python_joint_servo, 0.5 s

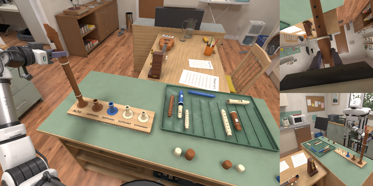R joints -74 66 35 82 -90 -76 33, 791 378 361, 87 -36 -34, 38 92 0, 33. Torso joints 669. Base. Camera 252 4 645, 72 3 -69, 5 -100 0
arm.servo_j([-1.299, 1.152, 0.609, 1.425, -1.575, -1.325, 0.575])
arm.gripper.move(0.033)
torso.move(0.669)
base.move(0.000, 0.000, 0.000)

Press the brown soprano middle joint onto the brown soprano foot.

arm.servo_j([-1.300, 1.152, 0.609, 1.426, -1.572, -1.324, 0.577])
arm.gripper.move(0.048)
